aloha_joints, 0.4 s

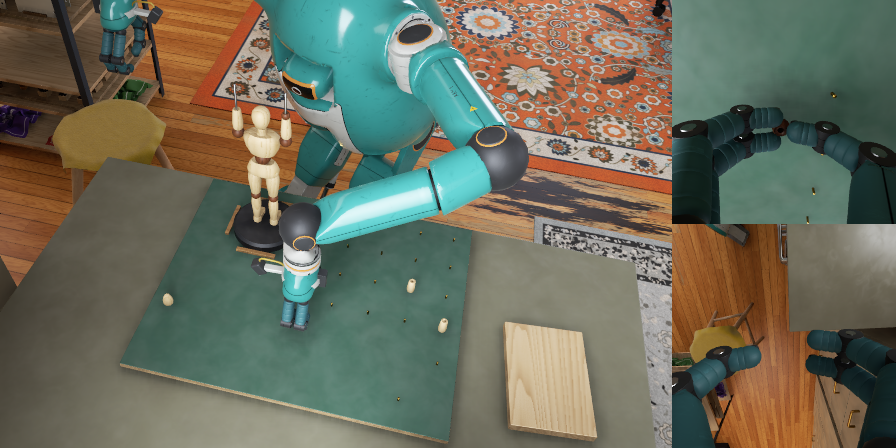R joints 139 81 -89 118 117 -90 34, 423 -198 256, 1 0 -100, 86 51 1, 35, tips 0 -27 129, 12 26 131, -12 25 131. L joints 104 86 -91 105 -85 70 -109, 491 339 38, 0 0 -100, -87 -50 0, 3, tips 0 11 129, 12 -9 130, -12 -10 131. Torso joints 389. Base. Camera 940 777 990, -51 -42 -75, -68 73 5
[1.808, 1.503, -1.580, 1.839, -1.479, 1.218, -1.899, 0.02, 0.000, 0.011, 0.129, 0.012, -0.009, 0.130, -0.012, -0.010, 0.131, 2.429, 1.411, -1.561, 2.058, 2.039, -1.570, 0.600, 0.28, 0.000, -0.027, 0.129, 0.012, 0.026, 0.131, -0.012, 0.025, 0.131, 0.389, 0.000, 0.000, 0.000]

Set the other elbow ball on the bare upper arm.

[1.960, 1.564, -1.521, 1.858, -1.370, 1.401, -1.992, 0.00, 0.000, 0.008, 0.128, 0.012, -0.007, 0.129, -0.012, -0.006, 0.129, 2.425, 1.410, -1.564, 2.058, 2.037, -1.567, 0.599, 0.28, 0.000, -0.027, 0.129, 0.012, 0.025, 0.131, -0.012, 0.025, 0.131, 0.390, 0.000, 0.000, 0.000]
